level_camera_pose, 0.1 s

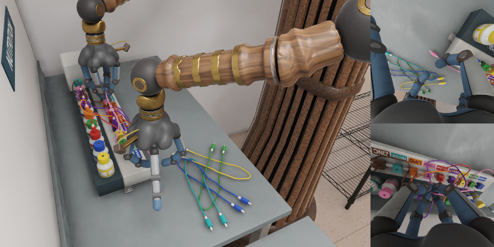R -284 553 852, 1 99 -14, -7 -14 -99, 0, tips 0 -12 179, 8 0 178, -1 7 181, -11 0 179. L -77 593 545, 0 100 0, -100 0 -10, 26, tips 0 23 163, 145 0 158, 0 -23 163, -146 0 157. Base. Camera 1562, 0 63 78, 100 -1 0
R429638463501599486493486401000t500500500i500500500m500500500r500500500 L481648386500600500400500490026t500500500i500500500m500500500r500500500 B500500500

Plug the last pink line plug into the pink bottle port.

R428640465t500521487i472500480m501467477r530501479 L481655386500600500400500493026
